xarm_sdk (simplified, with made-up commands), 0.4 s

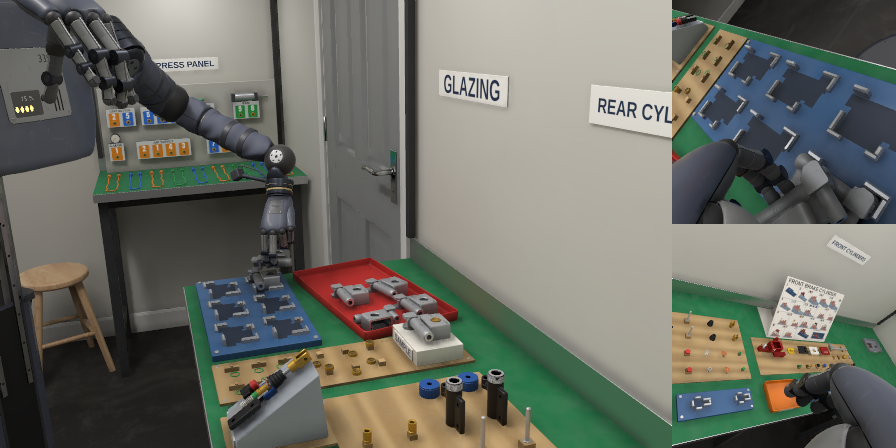R 461 -217 511, 0 0 -100, 100 0 0, 96, tips 15 -12 123, 21 106 124, 4 106 125, -13 107 122, -28 104 102. L 250 482 75, -7 19 -98, -35 92 20, 50, tips 15 -12 124, 24 -78 125, 6 -78 125, -10 -42 56, -22 -41 51. Base. Camera 1046 -774 566, -43 86 -27, 90 44 -3
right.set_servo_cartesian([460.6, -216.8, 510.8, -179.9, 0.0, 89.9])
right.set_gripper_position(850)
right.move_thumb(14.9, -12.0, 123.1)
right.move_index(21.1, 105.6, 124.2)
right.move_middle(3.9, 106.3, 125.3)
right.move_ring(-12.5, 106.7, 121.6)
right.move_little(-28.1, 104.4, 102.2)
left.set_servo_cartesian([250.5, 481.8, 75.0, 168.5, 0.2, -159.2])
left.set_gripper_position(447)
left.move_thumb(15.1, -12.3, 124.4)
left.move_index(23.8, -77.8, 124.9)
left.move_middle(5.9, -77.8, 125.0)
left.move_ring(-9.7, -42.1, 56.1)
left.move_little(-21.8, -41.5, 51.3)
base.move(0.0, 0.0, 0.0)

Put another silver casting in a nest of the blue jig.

right.set_servo_cartesian([460.5, -217.3, 510.8, -180.0, 0.0, 89.9])
left.set_servo_cartesian([213.8, 442.1, 72.2, 168.3, 0.3, -190.5])
left.set_gripper_position(318)
left.move_thumb(17.2, -42.4, 118.1)
left.move_index(22.7, -62.7, 122.4)
left.move_middle(5.4, -62.7, 121.0)
left.move_ring(-9.8, -42.3, 55.8)
left.move_little(-21.4, -41.1, 51.7)
